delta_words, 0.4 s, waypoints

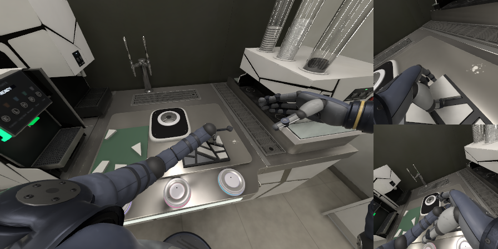R 230 213 274, -87 47 12, 15 2 99, 96, tips 15 -12 123, 21 106 124, 4 106 125, -13 107 122, -28 104 102. L 181 629 527, 25 97 -2, -8 0 -100, 31, tips 15 -14 124, 15 -76 125, 6 -45 63, -10 -42 56, -22 -41 51. Camera 1596, 0 69 72, 100 0 0

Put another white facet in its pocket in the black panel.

R right 0 L right 1 down 8 tipaway 0 close 15t500494499i501508499m500500500r500500500l501501501
